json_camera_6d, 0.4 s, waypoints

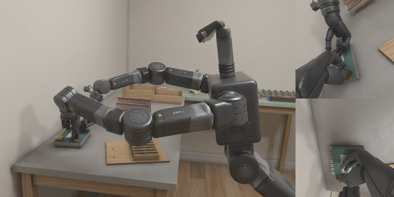R -338 120 1200, -67 45 -59, 19 87 45, 13, tips 15 33 124, 23 61 125, 6 61 125, -10 40 66, -21 39 60. L -307 163 1122, -4 97 24, 17 25 -95, 0, tips 25 -56 115, 20 -61 125, 6 -48 120, -10 -41 57, -21 -40 52. Base. Camera 477, 4 -97 -23
{"right": {"position": [-0.338, 0.120, 1.200], "rotation": [-0.714, -0.186, 0.675, 0.194, 0.874, 0.445], "gripper": 0.013, "thumb": [0.015, 0.033, 0.124], "index": [0.023, 0.061, 0.125], "middle": [0.006, 0.061, 0.125], "ring": [-0.010, 0.040, 0.066], "little": [-0.021, 0.039, 0.060]}, "left": {"position": [-0.307, 0.163, 1.122], "rotation": [0.985, -0.002, 0.173, 0.169, 0.246, -0.955], "gripper": 0.000, "thumb": [0.025, -0.056, 0.115], "index": [0.020, -0.061, 0.125], "middle": [0.006, -0.048, 0.120], "ring": [-0.010, -0.041, 0.057], "little": [-0.021, -0.040, 0.052]}, "base": [0.000, 0.000, 0.000]}

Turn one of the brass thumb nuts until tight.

{"right": {"position": [-0.337, 0.133, 1.205], "rotation": [-0.717, -0.189, 0.671, 0.181, 0.879, 0.441], "gripper": 0.021, "thumb": [0.015, 0.032, 0.124], "index": [0.023, 0.061, 0.125], "middle": [0.007, 0.077, 0.127], "ring": [-0.010, 0.040, 0.065], "little": [-0.021, 0.039, 0.059]}, "left": {"position": [-0.307, 0.165, 1.119], "rotation": [0.994, 0.066, -0.093, -0.105, 0.228, -0.968], "gripper": 0.010, "thumb": [0.015, -0.035, 0.124], "index": [0.023, -0.059, 0.125], "middle": [0.007, -0.060, 0.126], "ring": [-0.010, -0.040, 0.064], "little": [-0.021, -0.039, 0.058]}, "base": [0.000, 0.000, 0.001]}
